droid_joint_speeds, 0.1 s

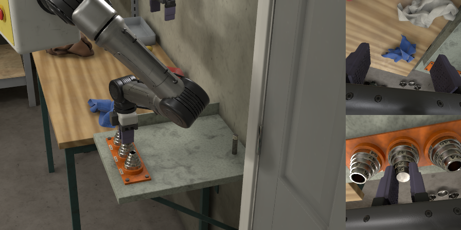R joints 40 35 -104 119 32 -78 108, 227 -113 85, 0 0 -100, -20 -98 0, 20. L joints 61 40 -63 92 68 -98 46, 563 239 329, 0 0 -100, 0 -100 0, 94. Torso joints 566. Camera -450 -1513 1057, 45 74 -50, 86 -51 1

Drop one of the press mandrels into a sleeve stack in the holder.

[0.00, 0.00, 0.00, 0.00, 0.00, 0.00, 0.00, 0.62, 0.00, 0.00, 0.00, 0.00, 0.00, 0.00, 0.00, 0.00, 0.000]
